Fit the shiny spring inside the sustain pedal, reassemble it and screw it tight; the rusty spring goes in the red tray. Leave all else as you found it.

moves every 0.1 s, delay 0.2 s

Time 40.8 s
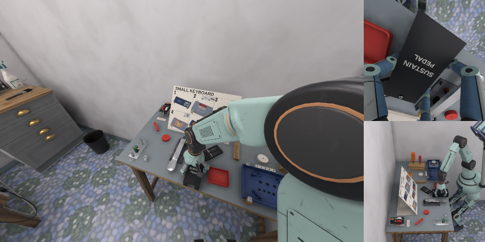C542 R513646323499600500405499533083t500439646i535526646m465526646e540521268

hold
Rt500510500i495493499m505493499
Rt500501500i499500500m501500500
Rt500498500i502501500m498501500
Rt500496500i504502500m496502500
Rt500491500i516506500m484506500
Rt500488500i525509500m475510500
Rt500495500i519506500m481506500
Rt500503501i509502500m491502500
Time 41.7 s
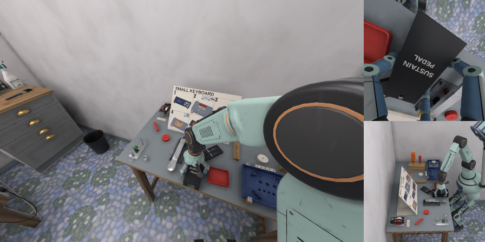C542 R513646323499600500405499533101t500431646i544530647m456530647e540521268

Rt500507501i501499500
Rm501499500
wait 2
R500487500
R500474500t500504500i495497500m505496500
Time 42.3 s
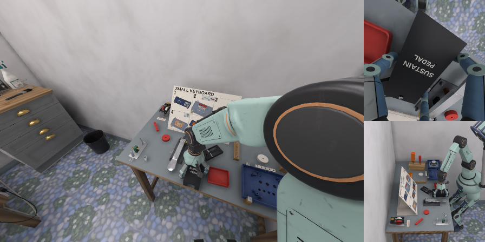C542 R513646323499600500405499533118t500433647i558534647m443534647e540521268

R500471503501500501500t500510500i490494500m510493500
R500476506501500502500t500510500i490494500m510494500
R501482509500500502500t500508500i490494500m511494500
R501485511500500502500t500505500i490494500m511494500
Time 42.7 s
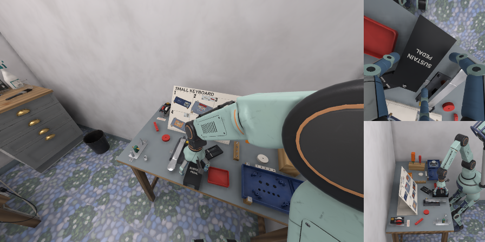C542 R513637323498600500406498533108t500438647i554531647m447531647e542518263

R500487514501500502500t500504500i490494500m510494500
R500489516501500503500t500506500i490494500m510494500
R501491517501500503500t500508500i490494500m510494500
R501494517501500503500t500509500i490494500m510494500
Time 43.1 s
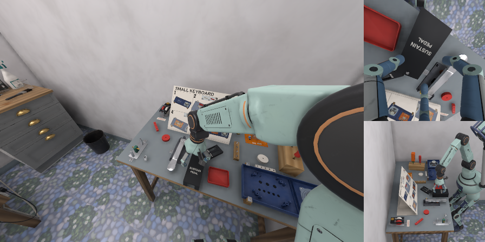C542 R513630328495600501406495533083t500446647i542524647m460523647e543517262

R501497516501500503500t500512500i490494500m510494500
R501498516501500502500t500512500i490494500m506497500
R501498516502500502500t500512500i496498500m504497500
R501499517502500503500t500512500i496498500m504498500
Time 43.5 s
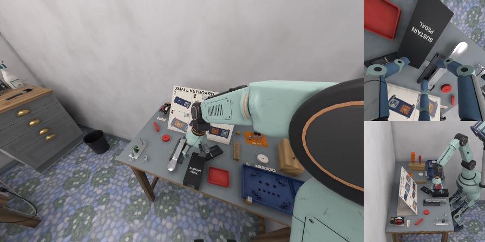C542 R514627335490599502406490533058t500457647i530517647m471517647e543518264

R501500518501500503500t500504499i495497499m506496499
R501501519501500503500t500505500i498499500m502499500
R500502519501500503500t500505498i495497498m505497498
R501502517501500503500t500509497i491495496m509495496
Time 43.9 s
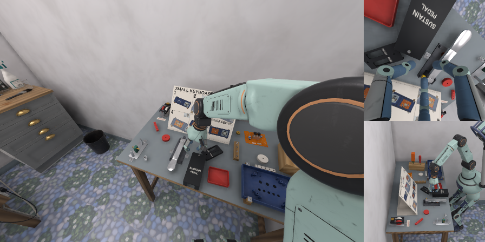C542 R514627343486599504406486532039t500471647i524514647m477513647e543520268

R501503517502500503500t500501500i501501500m499501500
R501503517502500503500i504502502
R501505518501500503500
R500507519501500503500m497502501
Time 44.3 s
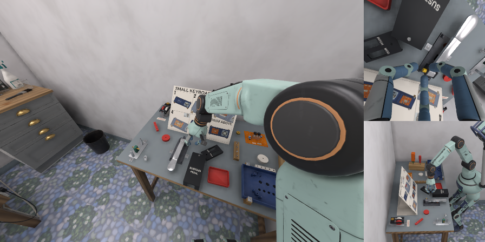C542 R514628351482598506407481532026t500477645i517510644m483510644e543523274

R501508518502500503500
R501508516502500503500
R501505509501500502500
R500502503
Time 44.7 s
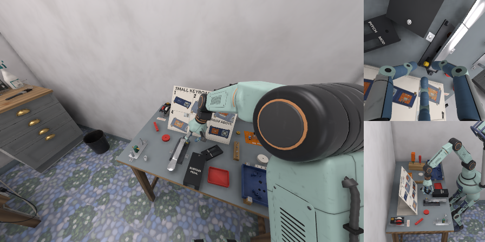C542 R514630359477597507408476532036t500474646i523513647m478513646e544528279

hold
hold
hold
hold
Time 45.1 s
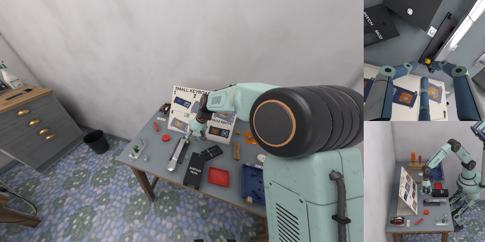C542 R514632362476597508409474531036t500474646i523513647m477513646e544529282

hold
R496516500t500501500i498499499m501499500
R492530500t500504499i494496498m505497499
R492530501t500501500i498499500m500499500
R494521501t500503499i495497499m504498499
R497511501t500501501i500500501m501499501
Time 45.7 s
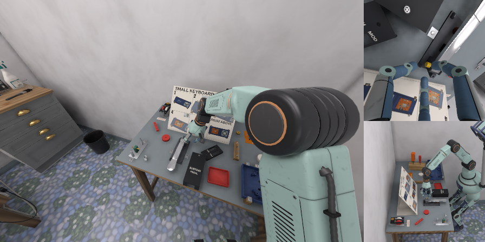C542 R513638362476597508409474531033t500475646i521512646m479512646e543531284

Rt500502500i497499499m503499499
R500501500t500505498i493497497m507496497
Rt500506498m507496497
Rt500506498i492496497m508495497
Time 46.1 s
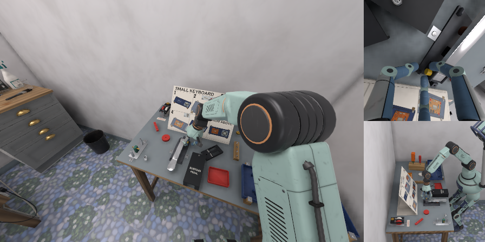C542 R511644362476597508409474531027t500478646i518509646m481511646e542534287

Rt500504499
Rt500504499i494497498m506497498
Ri494498498
Rt500503500m506498498
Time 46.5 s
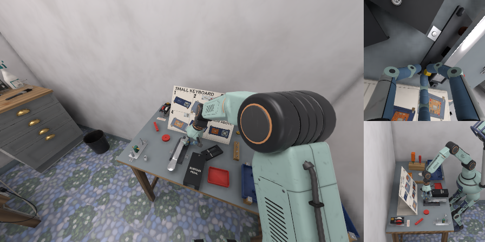C542 R511644362476597508409474531014t500484644i513506643m487506644e542534287

Ri494498498
Rt500501500
hold
hold
hold
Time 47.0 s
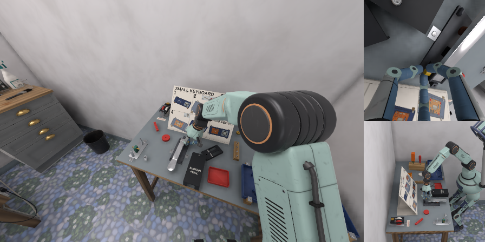C542 R511644362476597508409474531010t500488643i512505644m487506644e542534287

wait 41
R506500498
R513500496
R520500494
R525500493
R526501496500501499500
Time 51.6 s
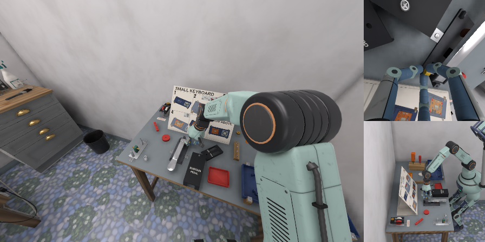C542 R514644361476597508409474531010t500488643i512505644m487506644e543533286

R526503502500501498500
R525504510499500496500
R524506516498500495500
R520509516499500495500
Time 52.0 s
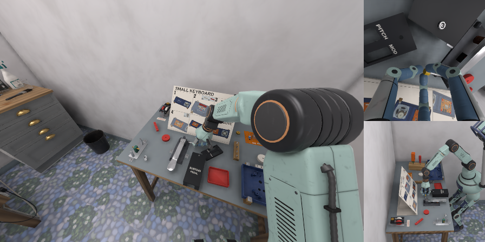C542 R525644360477597509409475532010t500488643i512505644m487505644e547532285

R514509511500500496500
R507509506
R503510502
R501506500500500500500
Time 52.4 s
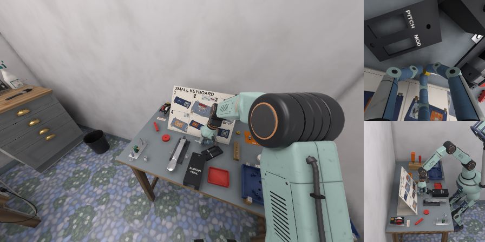C542 R534648365483598507407482532010t500488643i512504644m487505644e549536290

hold
R499501500
hold
hold
hold
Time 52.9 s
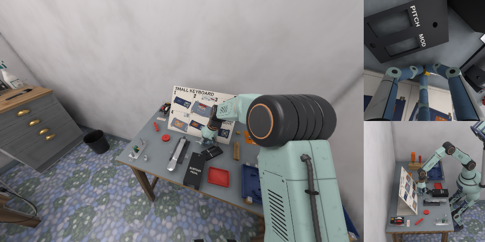C542 R535650366484598507407482532009t500489643i512504644m487505644e549538291

R500500500
R500499500t500496501i498501499m503501499
R499498500t500492503i503504502m497504502
Rt500490504i507506503m494506503
R500500500t500492503i507506502m494505502
Rt500492502
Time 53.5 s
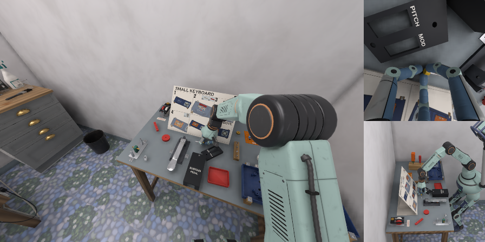C542 R535650366483598507407482532013t500486644i513506644m487506644e549538291

Rt500492502i502502500
Rt500491503
hold
R501500500t500491503
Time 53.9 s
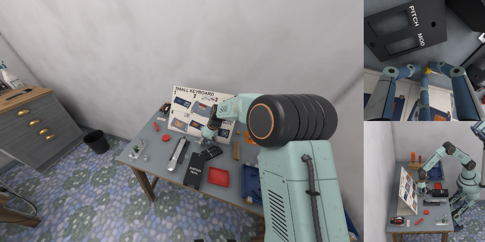C542 R535649366484598507407482532026t500481645i519511646m481511646e549538291

R501491500t500491503
R500480499t500485502i506503500m495503500
R495470497500500499500t500483500i515508500m486508500
R488464494499500498500t500489499
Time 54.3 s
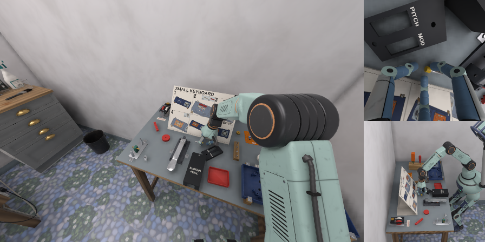C542 R535648366484598506407482532031t500474647i519511646m481511646e549537290

R478460491498500498500t500496499m490506500
R470462486498500497500
R463473482498500496500
R458486480498500495500
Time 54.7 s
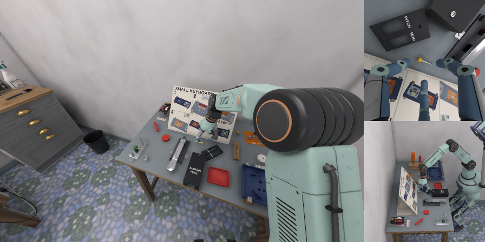C542 R530633364486599506407485533060t500460647i533519646m468518647e547531284

R454496479497500495500
R452502478497500495500
R451511477497499495500
R454515479497499495500
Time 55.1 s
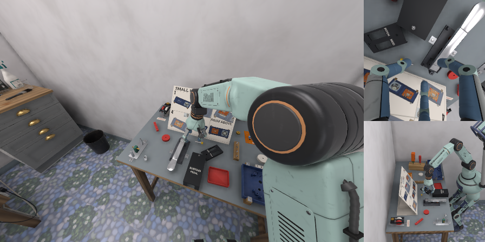C542 R512625355493600503406493533062t500461647i534519646m466520647e540527278

R472511487498500497500
hold
R500500499
hold
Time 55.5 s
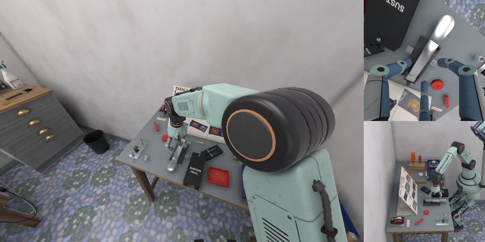C542 R494630347501600499405501532062t500461647i534519646m466520647e531529278

hold
hold
hold
R500517501501500499500
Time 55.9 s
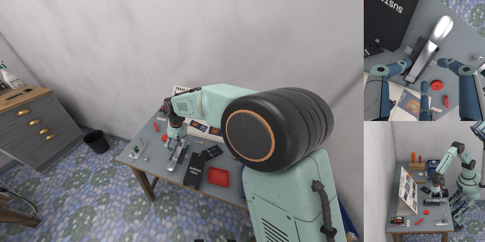C542 R494630347500600499405501533062t500461647i534519646m466520647e531529278

R500532502501500498500
R499531502
R500522501
R501511500
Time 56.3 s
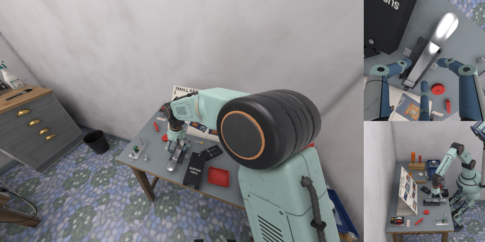C542 R494637347502600500405502533062t500461647i534519646m466520647e529532281

hold
hold
Rt500506500i495498500m505497500
Rt500512500i490495500m510494500
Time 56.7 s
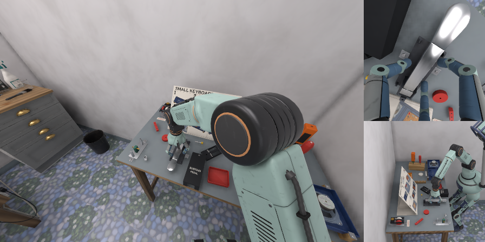C542 R494643347502600500405502533062t500461647i534519646m466520647e528534283

Rt500512500i490494500m510494500
Rt500511500i490494500m510494500
Rt500506500i496498500m504497500
Rt500500499i496497500m500500499
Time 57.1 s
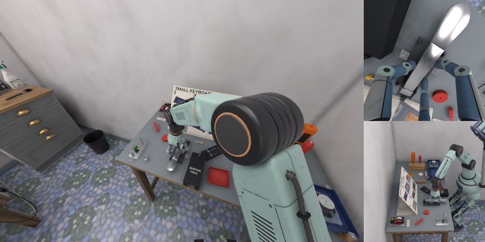C542 R494643347502600500405502533042t500472647i525515646m475514647e528534283

Rt500503499i499498499m502498499
Rt500508497i494495497m507495497
Rt500512496i490493496m512492496
Rt500513495i488492495m513491495
Ri491492496m509492496
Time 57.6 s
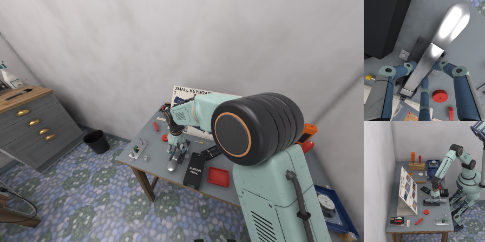C542 R494643347502600500405502533036t500474647i522514646m479514646e528534283

Ri494492497m506492497
Ri496492497m504491497
hold
Ri497491497m503490497
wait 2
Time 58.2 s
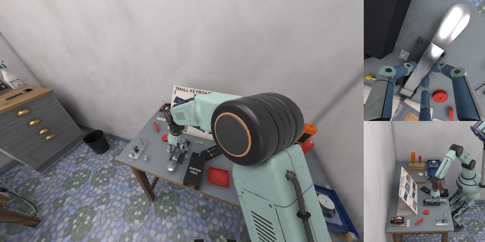C542 R494643347502600500405502533030t500474647i517513645m483513645e528534283

R500496500i498491497
R500491500
R500481500
R499475499i499491498m502490497
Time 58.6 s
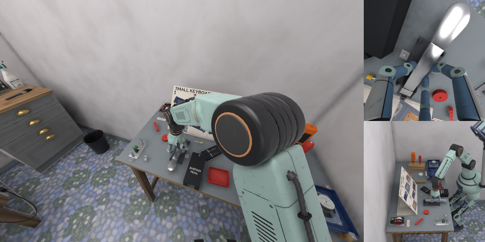C542 R494641347502600500405502533030t500473647i517512645m483512645e528533282

R496474500500497500500
R492476501500493500500
R485482502500489500500t500514495i499491498m501490498
R478486504501485500500
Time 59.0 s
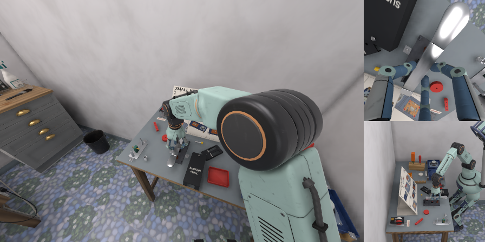C542 R493631347502600500404502529030t500473647i518512645m483512645e529530279

R476491504501483500500
R477495503500482501500
R475499503501482501500
R474502504501483500500
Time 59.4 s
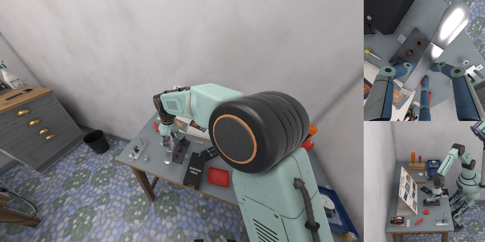C542 R483626349501600501400501506030t500473647i518512645m483511645e526531279

R473509504501483500500
R475517504501483501500
R479522503501485501500
R483524502501487501500
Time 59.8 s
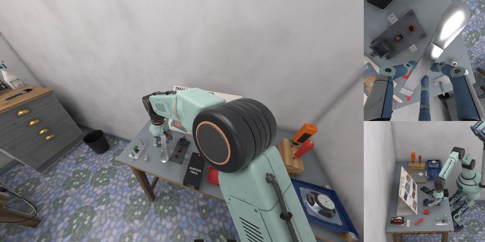C542 R472629351501600502402501480030t500473647i518512645m483511645e520536282

R485529502501487501500
R486531502501488501500
R491519501500493500500
R498505500500498500500
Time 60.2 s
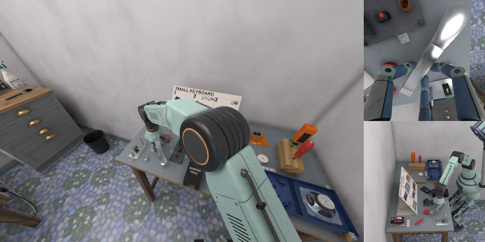C542 R464641352499600503409500459030t500473647i518512645m483511645e514543286

hold
hold
hold
R499506499502501499500
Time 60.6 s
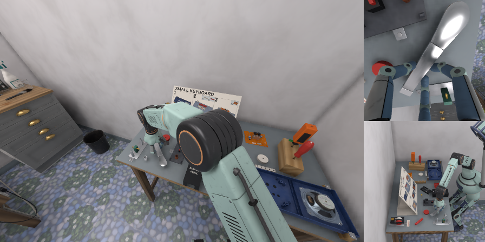C542 R463644352498600503410500456030t500473647i518512645m483511645e513546287

R498512498504501498500
R498512499
R500509500t500515494i500491499m501491498
R501505500500500499500
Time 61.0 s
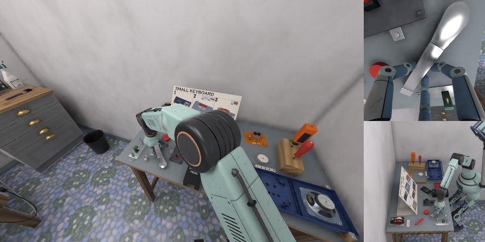C542 R462648352500600506410503457030t500473647i518512645m483511645e512546287

hold
hold
hold
R500500500t500508497i500496499m501496499
Rt500501500i499500500m500500501
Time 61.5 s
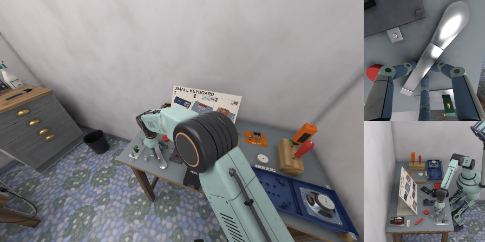C542 R463649352501600507410504457030t500473647i518512645m483511645e511548287

Rt500498500i502501500m498501500
R500500500t500496500i504502500m496502500
Rt500490499i512505500m488505500
Rt500491499i513505501m487506500
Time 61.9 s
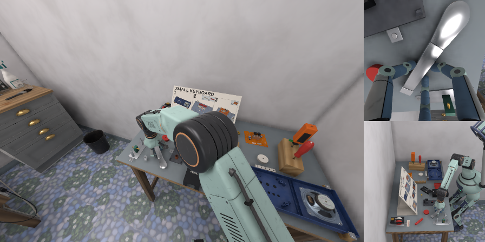C542 R463650352501600507410504457033t500470648i518513645m482513646e511548287

Rt500496499i509504501m490504500
Ri505502501m495502501
Rt500502500
Ri504502501
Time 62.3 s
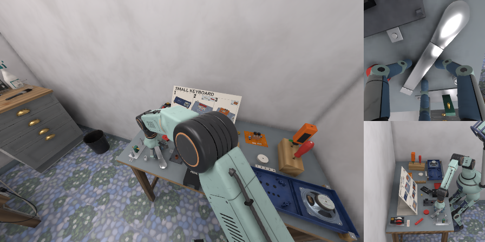C542 R463649352501600507410504457055t500462647i529517646m470518646e511548287

hold
Ri504502501
Ri504502501
R500495500i504502501
R500485500i504502501
R504479498501502501500t500505500i496498500m505497500
R510479494503505501500i491495500
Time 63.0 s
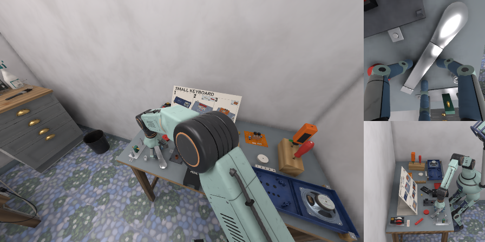C542 R463648352501600506410504457058t500464647i533519647m469519647e511547287

R520483488505510502500t500505500i495497500m505497500
R531487482508516503500t500505500i495497500m505497500
R538489479510519504500t500502500i497498499m503498499
R540489478510520504500t500505498i492495497m507495497
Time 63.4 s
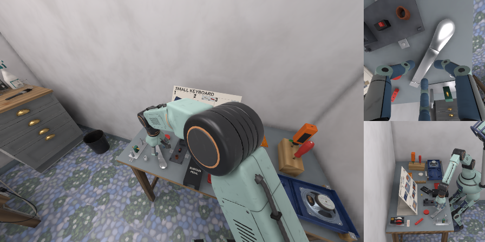C542 R469640348500599513405504468046t500469647i527516647m474516647e516538282

R540490477510521503500t500502500i497498499m503498499
R541490476510522503500t500505499i494496498m507496498
R530493482508516503500t500500501i500500501m500500501
R514497491t500499501i502501502m497502502
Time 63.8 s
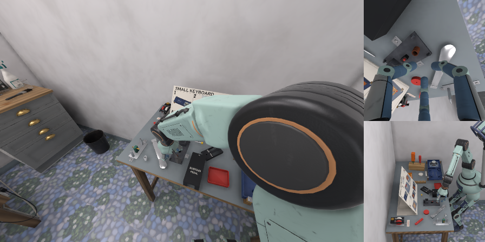C542 R487635338500596529400501499034t500474646i522512645m479512645e529523269

R503500499500502500500i504502502m495503502
hold
Rt500499500i501501500
hold
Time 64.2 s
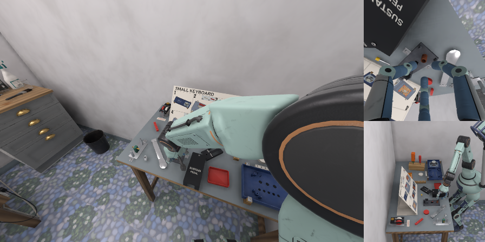C542 R493633335501594534400498510037t500474647i523513647m477513647e535518262

hold
hold
R500513505500500499500t500501500m501500500
R500524509
R500524510
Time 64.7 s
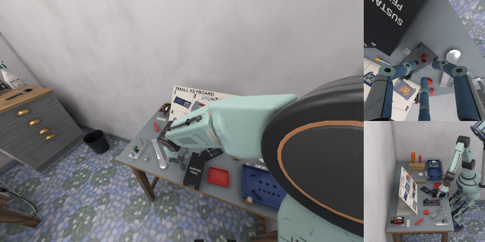C542 R493633335502594534400498510038t500473647i523514647m476514647e534519262

R501520507501501500500
R501516505
R500513504
R500507503
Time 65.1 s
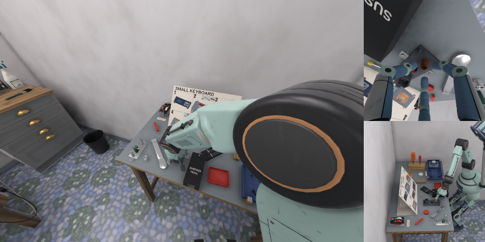C542 R493643339503594534401499510037t500474647i523514647m477514647e530523269

R500502501
hold
Rt500505500i496498500m505497500
hold
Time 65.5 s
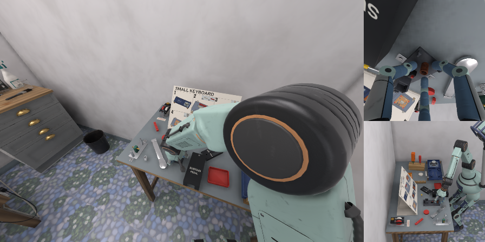C542 R493647340503594535401499510037t500474647i523513646m477514647e529525271

Rt500505500i496497500m505497500
Rt500505500i496497500m505497500
Rt500505500i496497500m505497500
Rt500505500i496498500m505497500
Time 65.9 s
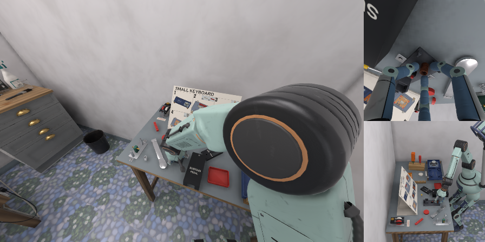C542 R493647340503594535401499510027t500479647i519511646m482511647e529525271

Rt500505500i496498500m505497500
Rt500505500i496498500m505497500
Rt500500499i499500500m505497500
Rt500503498i497498498m503498498
